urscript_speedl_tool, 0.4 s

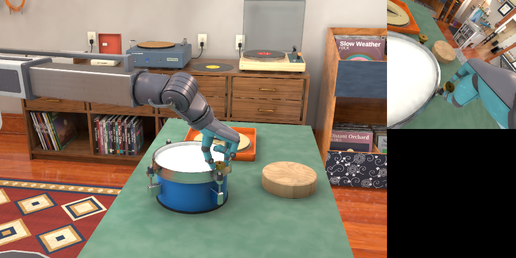R 68 440 937, 0 100 0, 92 0 38, 5, tips 15 28 122, 16 64 122, 7 32 71, -8 28 65, -17 30 57. Base. Camera 592, 0 35 94, 100 0 0

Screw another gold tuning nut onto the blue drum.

speedl(in_tool([-0.001, 0.001, 0.021, 0.00, 0.00, 0.00]), a=5)
rq_move(255)
set_thumb([0.000, 0.000, 0.000])
set_index([0.000, 0.000, 0.000])
set_middle([0.000, 0.000, 0.000])
set_ring([0.000, 0.002, -0.001])
set_little([-0.001, 0.002, -0.002])
set_base([0.000, 0.000, 0.000])
